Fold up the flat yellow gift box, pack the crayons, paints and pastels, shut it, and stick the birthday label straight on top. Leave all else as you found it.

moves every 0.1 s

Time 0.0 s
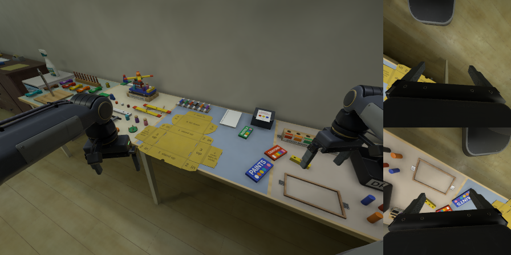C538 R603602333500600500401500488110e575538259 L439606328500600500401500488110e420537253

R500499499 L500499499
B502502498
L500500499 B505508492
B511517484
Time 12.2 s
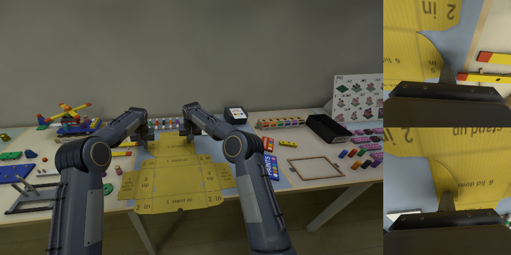C538 R494649409492598518401495487000e536581330 L437650399494598517401496487000e433573313

L509486500
L511485500
L513484501
L515485501
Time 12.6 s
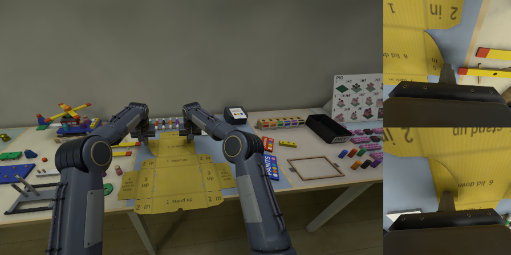C538 R494649409492598518401494487000e535581330 L439644399494598517401496487000e435571313

L517486501500500498500
L519488501500500497500
L520491502500501496500
L519497503500501495500
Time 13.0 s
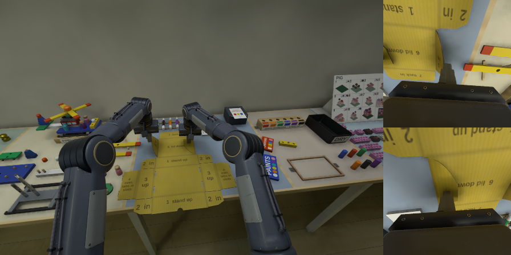C538 R494649409492598518401494487000e535581330 L445638400497598517401499487000e437571313

L519503504501501494500
L520506505501501494500
L521508507501501495500
L521510508
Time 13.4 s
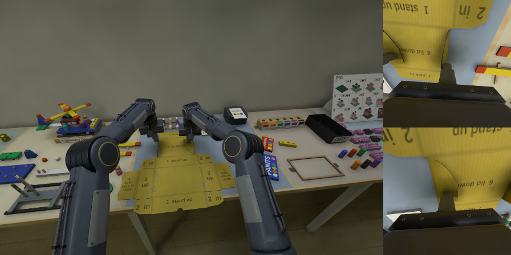C538 R493649409492598518401494487000e535581330 L452641403504598518401507488000e438573315

L520511507
L516513505
L512516504
L507516502
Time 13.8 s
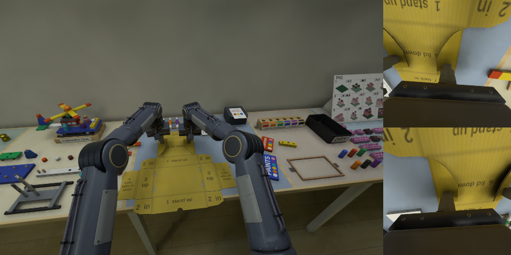C538 R493649409492598518401494487000e535581330 L459647404505598518401507489000e442578317

R500511499 L504514501500500501500
R501501499499499500500 L501513500
R502490500499499501500 L500513500500500501500
R508479500 L500513499
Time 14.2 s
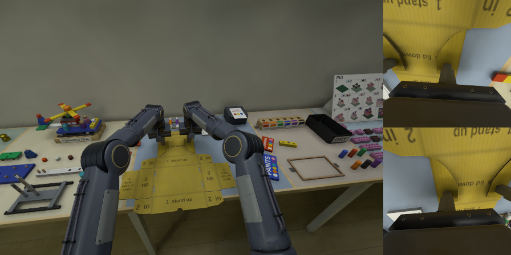C538 R494647409491598517401493486000e535581330 L459649405504598519401506489000e442579318

R514472501 L500513499
R524475501
R529481497
R522487480
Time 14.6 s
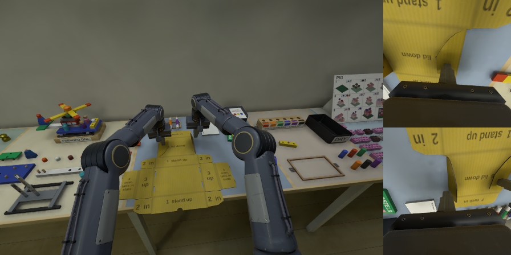C538 R504637408491598517401493486000e541576328 L459649405504598518401506489000e442579318

R508491461500500500540e528463476
R501494450500500500540
R499496448499500500540
R496499447497500499540
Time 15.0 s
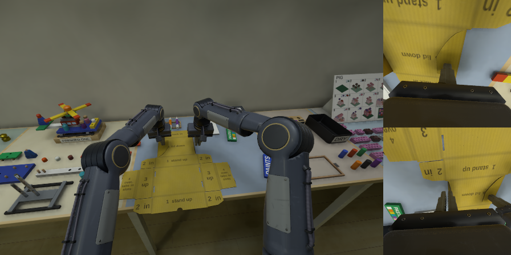C538 R505635387491598517401493487012e552560316 L459649405504598519401506489000e442579318

R494503448496500498540
R491506449495500497535
R490508449494500497500
R489509451494500497500
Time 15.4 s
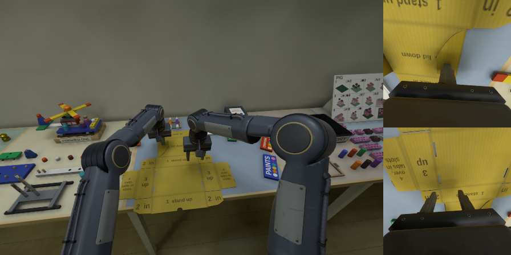C538 R502637369494599511401496487054e553551307 L459649405504598519401506489000e443579318

R488511450493500497500
R488511453494500497500
R489513454494500497500
R493516462496500498500
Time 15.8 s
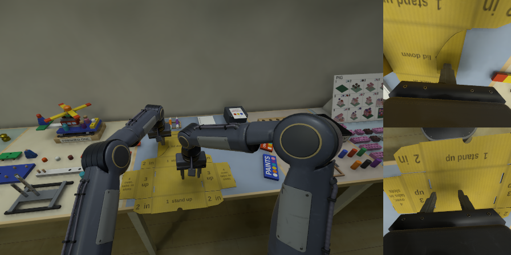C538 R497643346499600502401500487054e551547303 L459649405504598519401506489000e443579318

R498520473497500499500e499501501
R500518485e500503505
R500514495
R500512498
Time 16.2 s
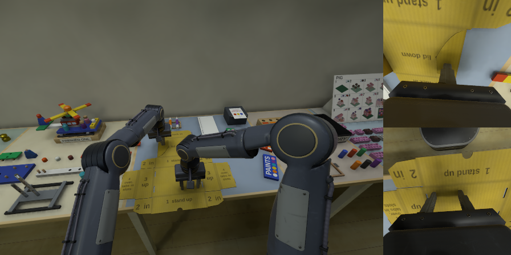C538 R496650341500600500401500487054e550548304 L459649405504598519401506489000e443579318

R501511498
R500509498
hold
hold
L499502499499500500500
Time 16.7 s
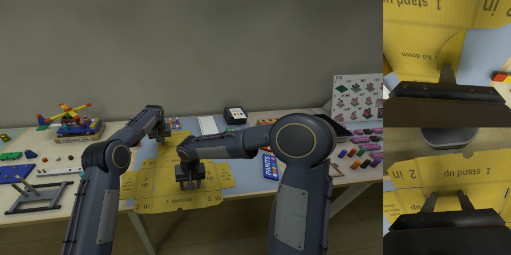C538 R496651341500600501401500487054e550548304 L459649405504598519401506489000e443579318

L498490499499500499540
L492479497500500499540
R501509498 L487470495500500499540
L484468491494500501540
